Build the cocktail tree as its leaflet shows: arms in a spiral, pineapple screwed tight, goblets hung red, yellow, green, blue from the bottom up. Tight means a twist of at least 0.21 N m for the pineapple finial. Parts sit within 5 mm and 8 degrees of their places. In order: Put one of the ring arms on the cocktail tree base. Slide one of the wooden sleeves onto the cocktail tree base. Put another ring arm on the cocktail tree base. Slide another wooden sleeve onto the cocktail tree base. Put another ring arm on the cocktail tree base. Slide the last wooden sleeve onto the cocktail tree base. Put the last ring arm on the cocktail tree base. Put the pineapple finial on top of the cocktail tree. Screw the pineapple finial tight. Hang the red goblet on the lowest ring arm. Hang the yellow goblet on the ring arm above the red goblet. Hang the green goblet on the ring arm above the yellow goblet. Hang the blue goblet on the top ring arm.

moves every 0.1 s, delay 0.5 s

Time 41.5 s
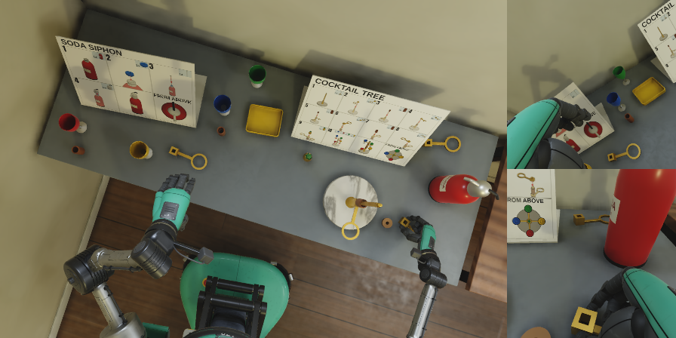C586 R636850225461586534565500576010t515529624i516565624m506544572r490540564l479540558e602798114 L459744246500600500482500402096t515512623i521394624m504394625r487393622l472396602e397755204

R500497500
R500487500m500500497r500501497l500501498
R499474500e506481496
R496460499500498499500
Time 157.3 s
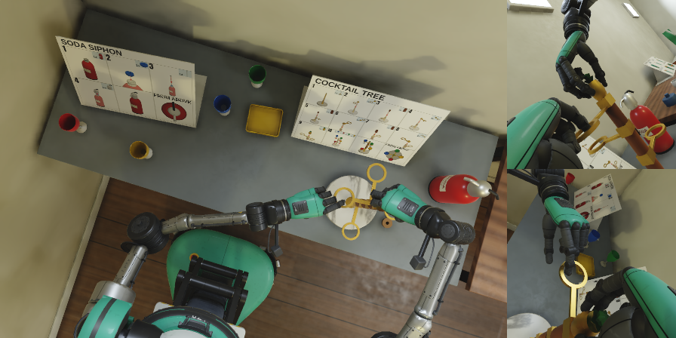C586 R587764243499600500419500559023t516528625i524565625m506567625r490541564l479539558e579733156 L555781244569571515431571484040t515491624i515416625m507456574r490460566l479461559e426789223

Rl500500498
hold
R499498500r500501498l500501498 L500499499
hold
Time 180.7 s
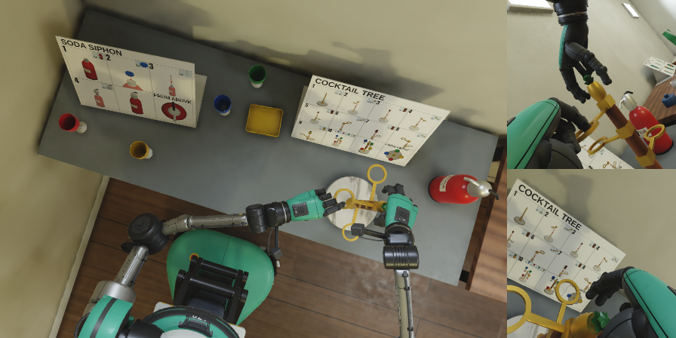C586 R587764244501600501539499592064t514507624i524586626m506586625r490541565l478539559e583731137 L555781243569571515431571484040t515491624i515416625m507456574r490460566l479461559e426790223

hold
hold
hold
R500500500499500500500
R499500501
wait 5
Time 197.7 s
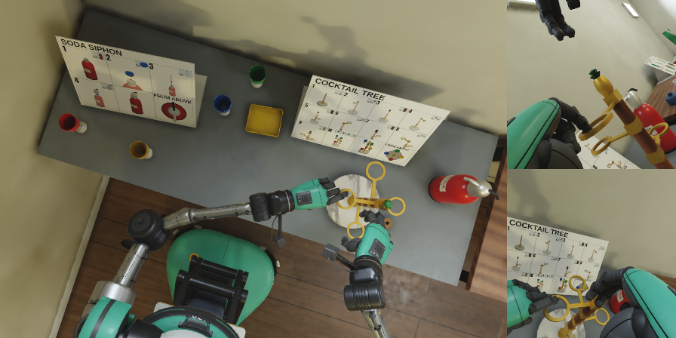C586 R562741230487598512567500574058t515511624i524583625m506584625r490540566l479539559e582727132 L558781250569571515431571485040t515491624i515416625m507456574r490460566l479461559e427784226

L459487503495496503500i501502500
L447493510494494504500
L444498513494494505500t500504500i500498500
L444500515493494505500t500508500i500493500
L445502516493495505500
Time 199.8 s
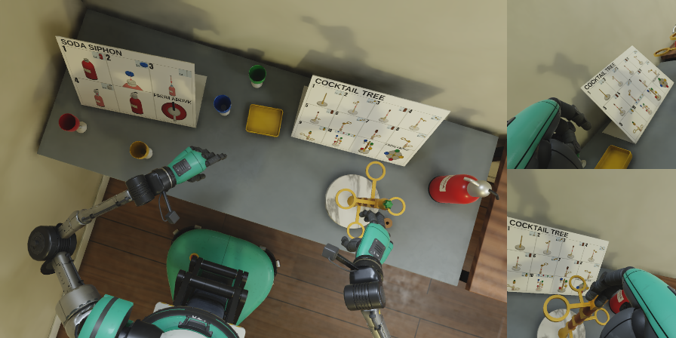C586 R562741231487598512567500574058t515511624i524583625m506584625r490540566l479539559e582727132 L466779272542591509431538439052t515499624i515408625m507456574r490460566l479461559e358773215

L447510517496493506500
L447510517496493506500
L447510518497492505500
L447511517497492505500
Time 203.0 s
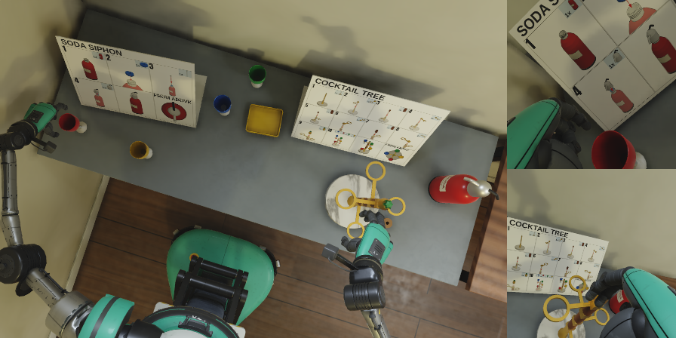C586 R562741231487598512567500574058t515511624i524583625m506584625r490540566l479539559e582727132 L346821311500600500470500405052t515499624i515408625m507456574r490460566l479461559e348767206

Lt500499500i500502500r499500500
L500499500t500496500i500505500m500500501r500500501l500500501
Lt500494500i500505500
Lt500496500i500505500
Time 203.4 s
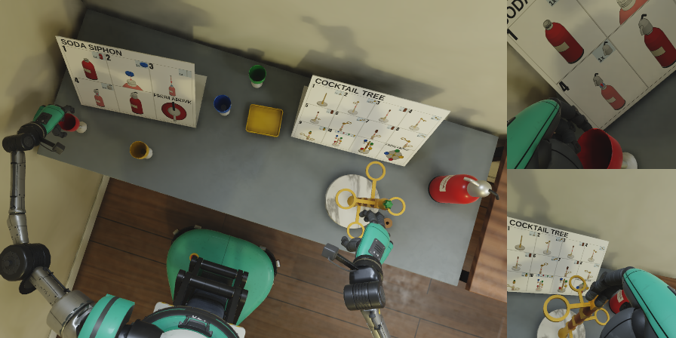C586 R562741231487598512567500574058t515511624i524583625m506584625r490540566l479539559e582727132 L347827311500600500470500405043t515493624i515414625m507456574r490460566l479461559e349769207

Lt500499500
Lt501494500i501508500m500500498r500500498l501500499
Lt501488499i501512499m500500497r500500497l501500497
Lt501487499i501513499m500500497
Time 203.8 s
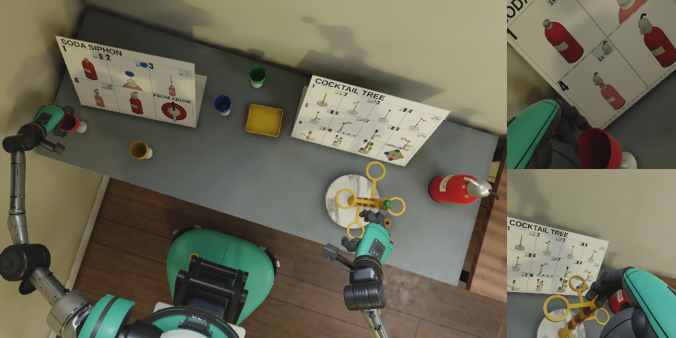C586 R562741231487598512567500574058t515511624i524583625m506584625r490540566l479539559e582727132 L347827311500600500470500405036t515489624i515419625m507457574r490460566l479461559e349769207

Lt500485498i501514498m500500497r500500497
Lm500500497r500500497l501500498
Lm500500497l501500498
Lm500500497r500500497l500500498
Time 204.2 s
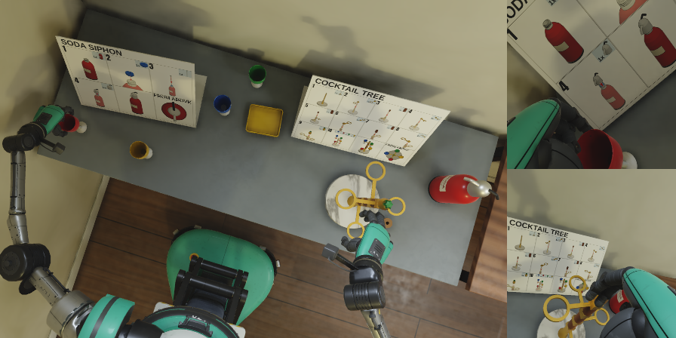C586 R562741231487598512567500574058t515511624i524583625m506584625r490540566l479539559e582727132 L347827311500600500470500405035t515488625i515420626m507456573r490460565l479461559e349769207

Lm500500497r500500497l500500498
L500497500
L500487500t501486499m500500497r500499498l500499498
L501474500
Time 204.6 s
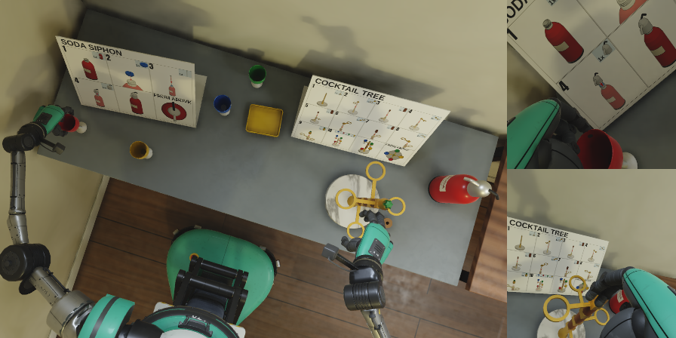C586 R562741231487598512567500574058t515511624i524583625m506584625r490540566l479539559e582727132 L347827311500600500470500405034t515487624i515421626m507456568r490460561l479461555e349769207

L507460499501502500500
L515452497500503500500m500499498r500499499l500499499
L528455492500503500500
L540464486500503499500
L547474481r499499499l500499499
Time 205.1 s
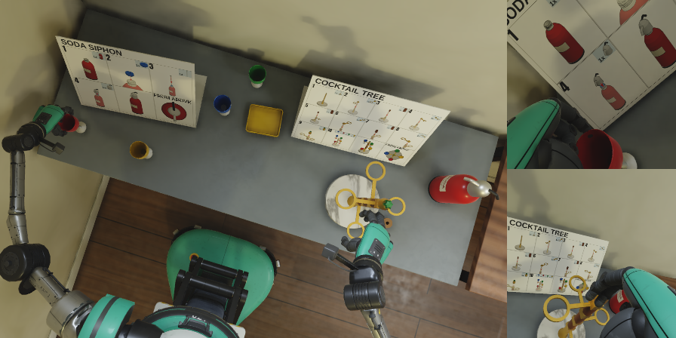C586 R562741231487598512567500574058t515511624i524583625m506584625r490540566l479539559e582727132 L347824311500600500470500405034t515487624i515421626m507456565r490460558l479460553e348767206

L549476479500502499500
L550479478
L551479478499501500500r500499499
L551481478499501500500
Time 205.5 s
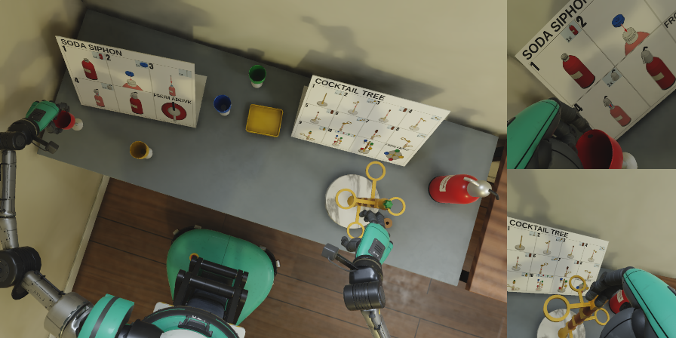C586 R562741231487598512567500574058t515511624i524583625m506584625r490540566l479539559e582727132 L355806309499600501467500406035t515487625i515421626m507455563r491459557l478459552e343760202

L551481478500502499500
L550481478
L550481477
L550481477499501500500e507510512
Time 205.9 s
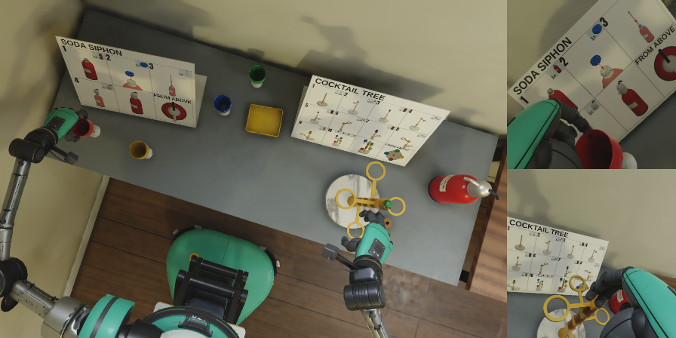C586 R562741231487598512567500574058t515511624i524583625m506584625r490540566l479539559e582727132 L375797300500600501465501406035t515487625i515421626m507455563r490458556l478458551e340754198

L551481477
L551481477500501500500
L551482477
L550481476500501500500
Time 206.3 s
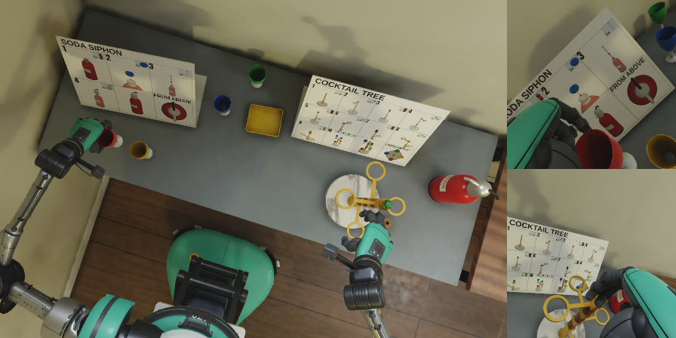C586 R562741231487598512567500574058t515511624i524583625m506584625r490540566l479539559e582727132 L396790291500600501463501407035t515487625i515421626m507455563r490457556l478458551e341754199

L550481476499502500500
L549480476
L549480475
L549479474500501500500
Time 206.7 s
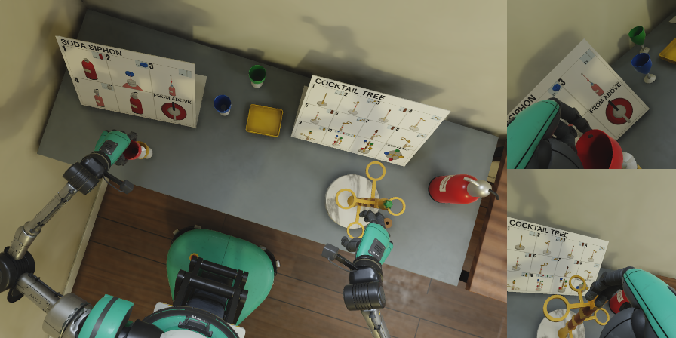C586 R562741231487598512567500574058t515511624i524583625m506584625r490540566l479539559e582727132 L417782281500600501462501407035t515487625i515421626m507455563r490457556l478458551e347760207

L549479475500502500500
L548478475500502500500e542491527
L548478474500502500500e538478524
L547478473500502500500e535466521
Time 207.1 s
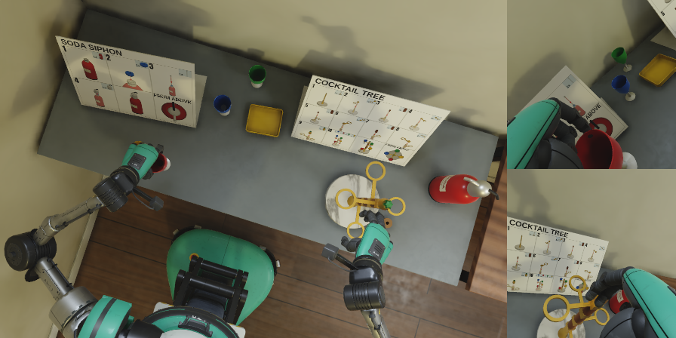C586 R562741231487598512567500574058t515511624i524583625m506584625r490540566l479539559e582727132 L438774271500600500461500408035t515487625i515421626m507455563r490457556l478458551e361766220

L547478473e533459517
L547477473500502499500e534455512
L547476473500502499500e534452507
Re500500499 L546477473e536453502
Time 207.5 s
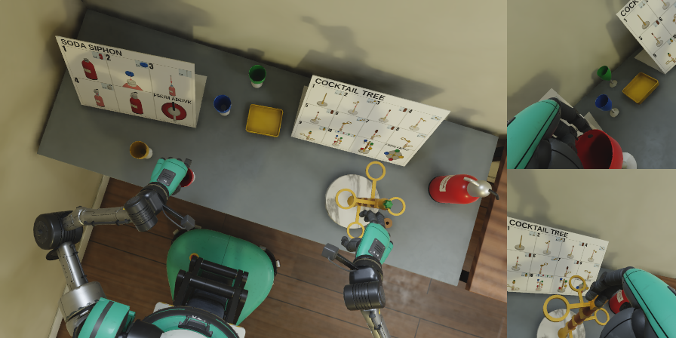C586 R562741231487598512567500574058t515511624i524583625m506584625r490540566l479539559e582727132 L458766261500600500459500409035t515487625i515421626m507455563r490457556l478458551e378761232

Re500500499 L545476473500501500500e540459499
L545476473500502499500e541463495
L543477474500502499500e539468492
L535480478
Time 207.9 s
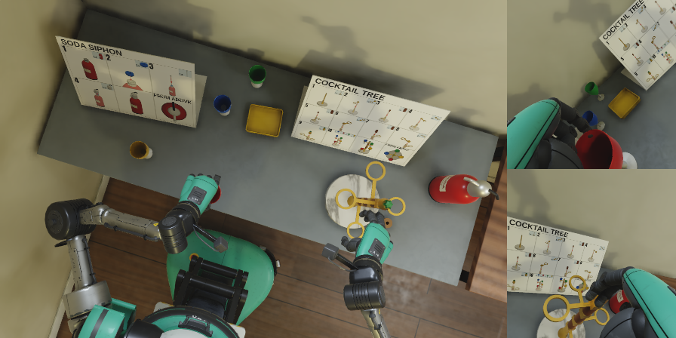C586 R562741231487598512567500574058t515511624i524583625m506584625r490540566l479539559e582727132 L477757250500600501457501410035t515487625i515421626m507455563r490457556l478458551e392743237

L526485483500501500500
L514491491500501499500
L504497497
Lt502486498
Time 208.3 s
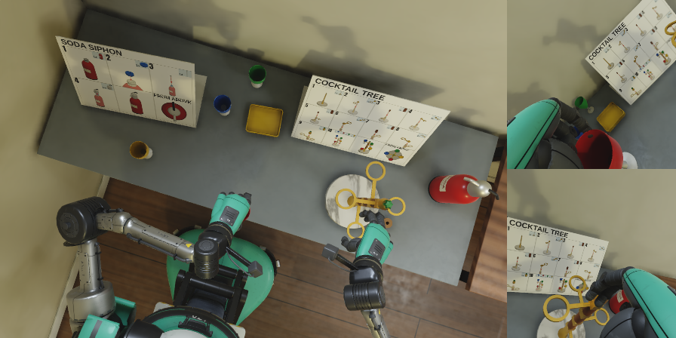C586 R562741231487598512567500574058t515511624i524583625m506584625r490540566l479539559e582727132 L496747239500600500455500411035t515487625i515421626m507455563r490457556l478458551e409727235

hold
hold
hold
B502498497
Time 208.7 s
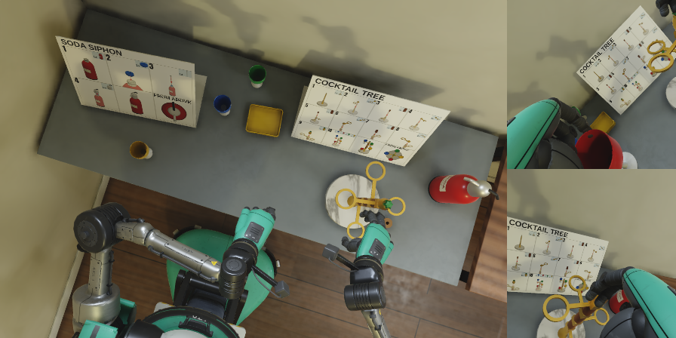C586 R563741230487598512567500574058t515511624i524583625m506584625r490540566l479539559e582727132 L506742233500600500454500411035t515487625i515421626m507455563r490457556l478458551e417724233

B508490488
B516480476
B523469463
B528461453
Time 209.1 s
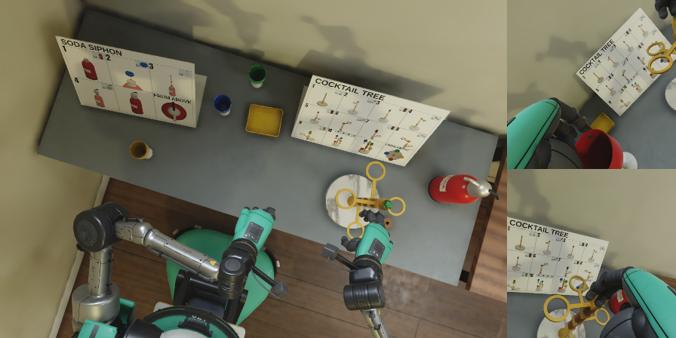C586 R562741231487598512567500574058t515511624i524583625m506584625r490540566l479539559e582727132 L505742233501600500454501411035t516487624i515421626m507455563r490457556l478458551e417724234

B533454445
R504501499500500501500 L504500499500500501500 B535451441
B536450441
B534453444
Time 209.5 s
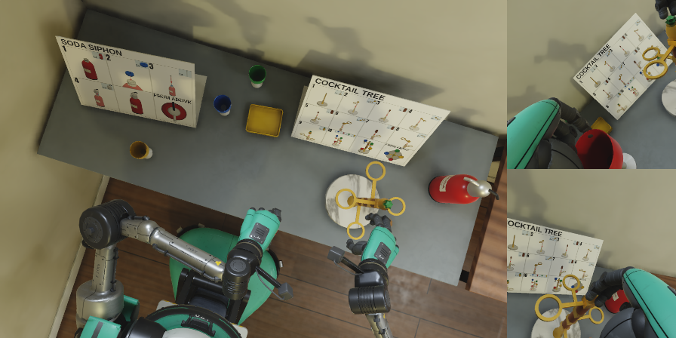C586 R571740228489598513571499571058t515511624i524583625m506584625r490540566l479539559e589727128 L514742233502600500450501413035t516487624i515421626m507455563r490457556l478458551e431724239

L498498498 B530459450
B524466459
B518476471
B511487484
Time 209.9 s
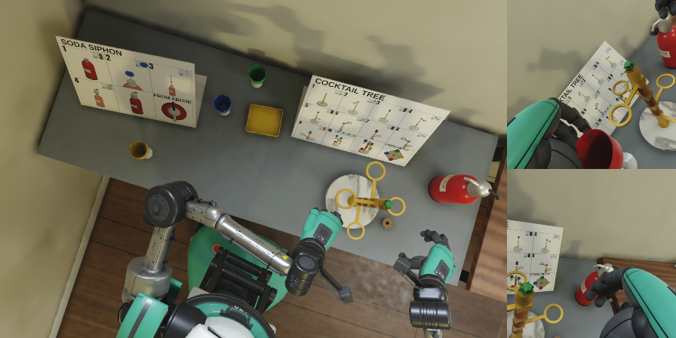C586 R608742216489598514581500559058t515511624i524583625m506584625r490540566l479539559e608727113 L552743230500600500437500423035t516487624i515421626m507455563r490457556l478458551e470724249

hold
hold
hold
hold
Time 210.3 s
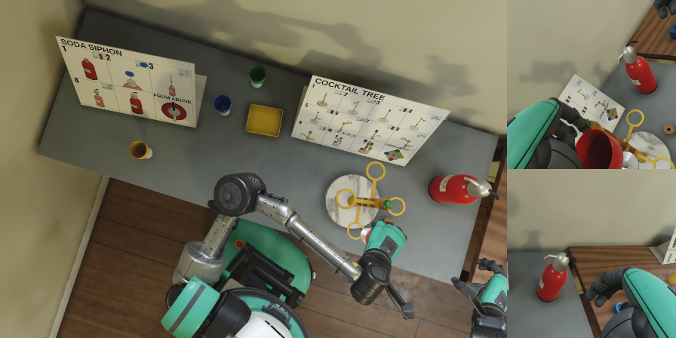C586 R636742201491598516588501547058t515511624i524583625m506584625r490540566l479539559e621727101 L583743222500600500427500432035t516487624i515421626m507455563r490457556l478458551e500724252

Lt499486498
hold
hold
hold
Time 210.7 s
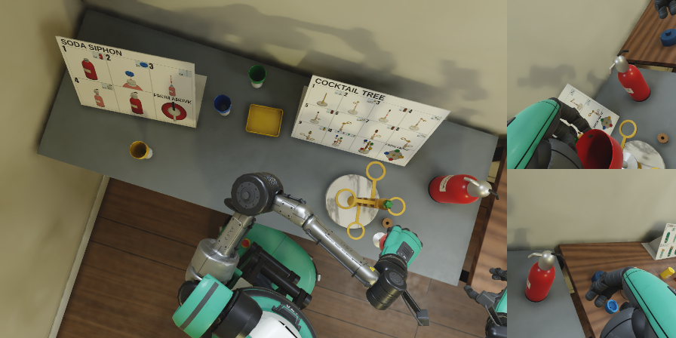C586 R637741199492598516589500546058t515511624i524583625m506584625r490540566l479539559e621727100 L585742221501600500426500433035t516487624i515421626m507455563r490457556l478458551e502724252

Lt502486499
hold
L498499499
L489496497e490492502
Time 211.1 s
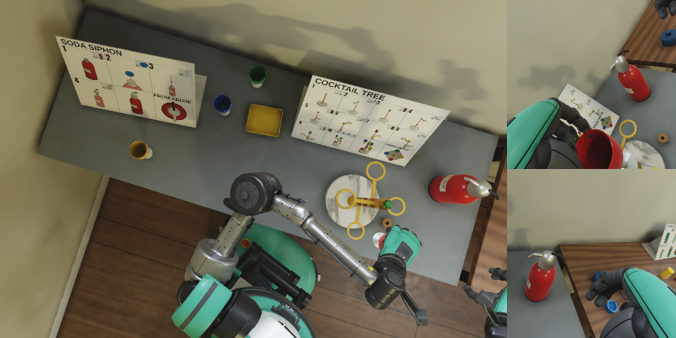C586 R638742198492598516589500546058t515511624i524583625m506584625r490540566l479539559e622727100 L586742221500600500426500433035t514487624i515421626m507455563r490457556l478458551e502724252

L477493492e481483502
L468489480e478473498
L470488468e483467490
L487490456e501467480
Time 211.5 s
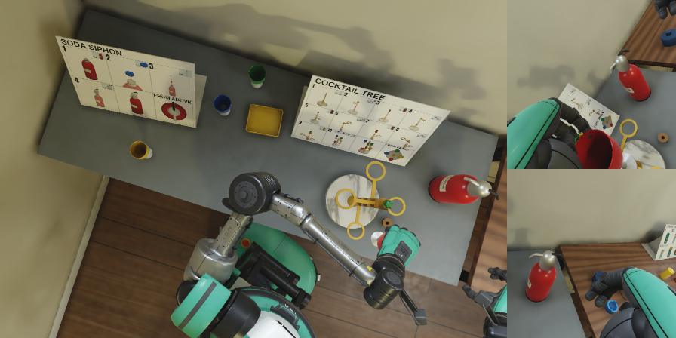C586 R638741199492598516589500546058t515511624i524583625m506584625r490540566l479539559e621727100 L585742221501600500426500433035t515488624i515421626m507455563r490457556l478458551e502724252

L507500452e516471472
L519519465500500501500e519483477
L520538484e517500490
L514549505e510515505
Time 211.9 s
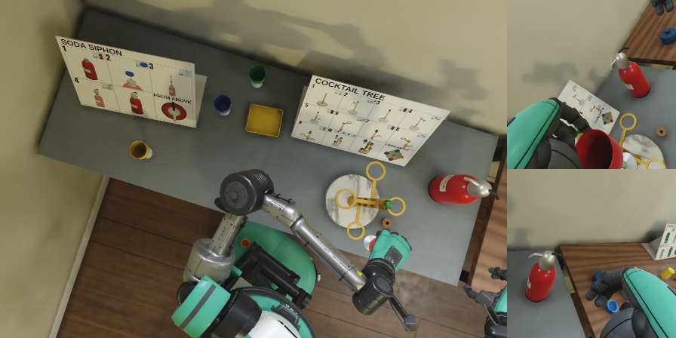C586 R638741199492598516589500546058t515511624i524583625m506584625r490540566l479539559e621727100 L575739215501600500426501433035t515488624i515421626m507455563r490457556l478458551e494714251

L509550518e503520513
L505551525e499526518
L504549526e498530519
L504550526
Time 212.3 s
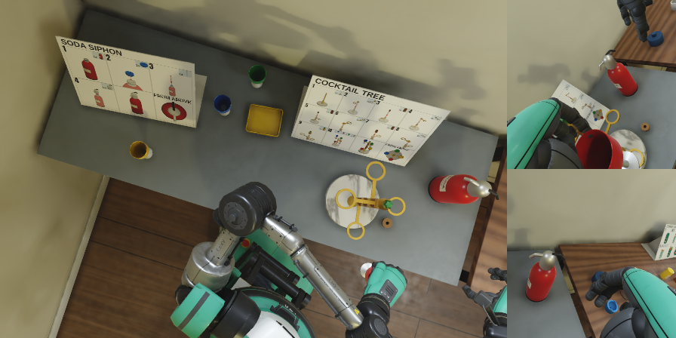C586 R638741198492598516589500546058t515511624i524583625m506584625r490540566l479539559e621727100 L578743199500600501426501433035t515488624i515421626m507455563r490457556l478458551e501707243

L504550526500499500500
L503549526
L502546523
L501539518e497517507
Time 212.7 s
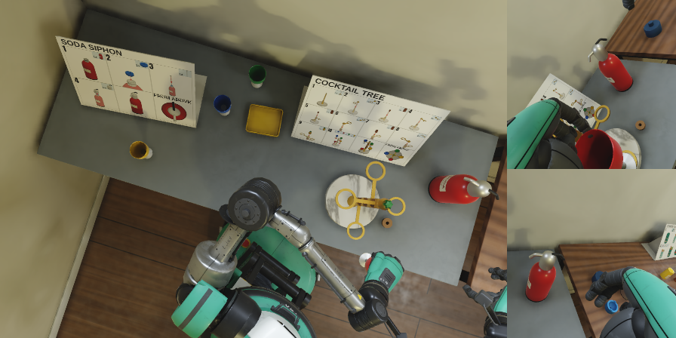C586 R638741199492598516589500546058t515511624i524583625m506584625r490540566l479539559e621727100 L582764206500600500426500433035t515488624i515421626m507455563r490457556l478458551e501717250

L501529511e500511503
L501514505
L500505501
hold
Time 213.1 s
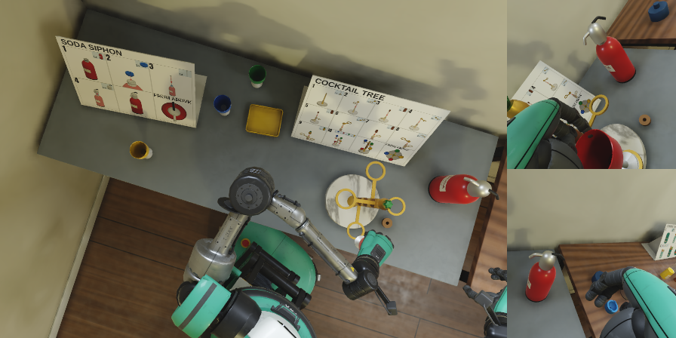C586 R638741199492598516589500546058t515511624i524583625m506584625r490540566l479539559e621727100 L583785217499600500427499432035t515488624i515421626m507455563r490457556l478458551e499728255

hold
L502502501
L503505502499500501500
hold
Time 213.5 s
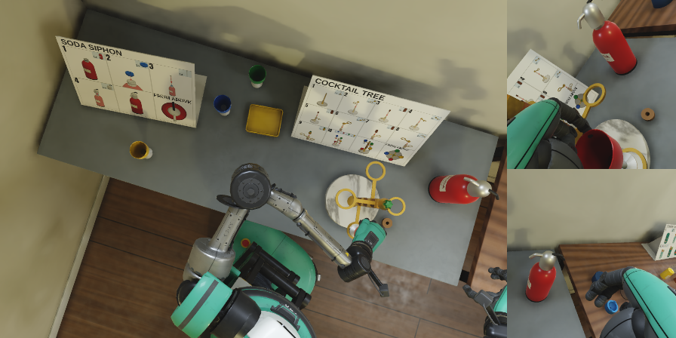C586 R638741199492598516589500546058t515511624i524583625m506584625r490540566l479539559e621727100 L584795221500600500427500432035t515488624i515421626m507455563r490457556l478458551e499731256

L501501501
hold
hold
L500502499
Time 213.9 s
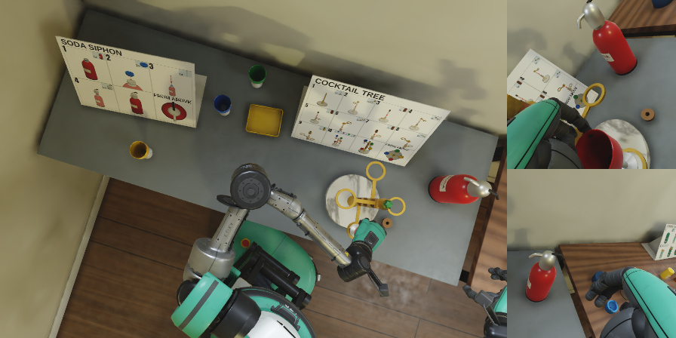C586 R638741199492598516589500546058t515511624i524583625m506584625r490540566l479539559e621727100 L584796221500600500427500432035t515488624i515421626m507455563r490457556l478458551e500732256

L500506499499500500500
L500510500
L500513500
L500521500
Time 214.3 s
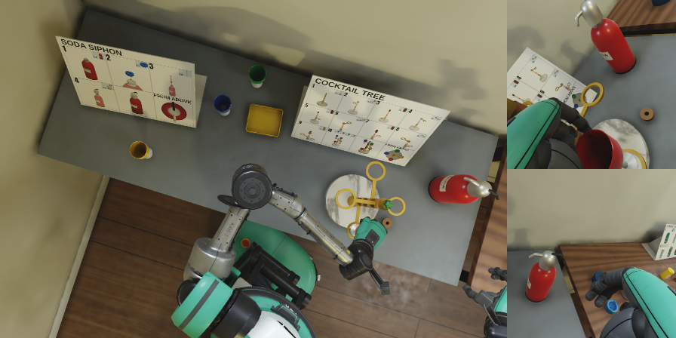C586 R638741199492598516589500546058t515511624i524583625m506584625r490540566l479539559e621727100 L585796222499600499427498432035t515488624i515421626m507455563r490457556l478458551e500732256

L500530500
L499534500e505514500
L500530499e504512500
L500521500e504509499
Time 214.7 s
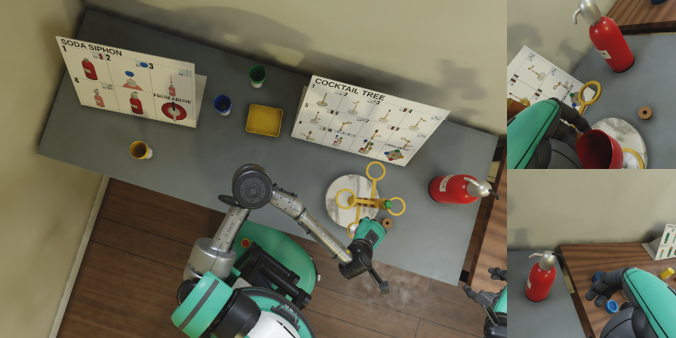C586 R638741199492598516589500546058t515511624i524583625m506584625r490540566l479539559e621727100 L585800222499600498427498432035t515488624i515421626m507455563r490457556l478458551e500735256

L500511500
hold
hold
hold
